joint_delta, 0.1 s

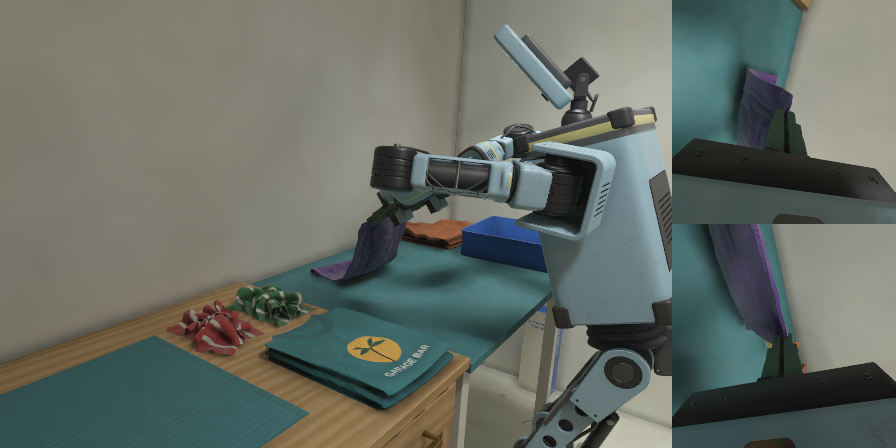R joints 119 28 -112 111 -143 73 11, 586 -102 1026, 80 -1 -60, 60 0 80, 3. L joints 116 33 -107 114 35 -74 7, 582 122 1025, 80 1 -60, 60 1 80, 3. Torso joints 465. Base. Camera -267 1374 1381, 60 -76 -24, -78 -62 2

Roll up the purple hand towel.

R479504494535507517520498 L479506489537500482523499
